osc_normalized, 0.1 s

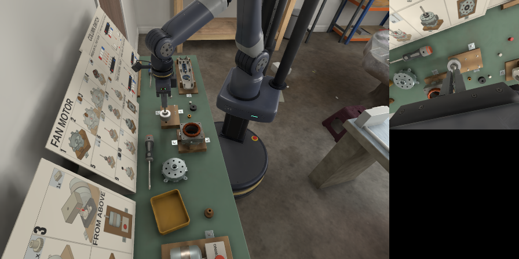R 417 -244 124, 0 0 -100, -88 -47 0, 7. Base. Camera 946 45 652, -64 -20 -75, -35 93 5

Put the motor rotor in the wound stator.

[0.002, 0.019, 0.112, 0.000, 0.000, 0.000, 1.00, 0.000, 0.000, 0.000]
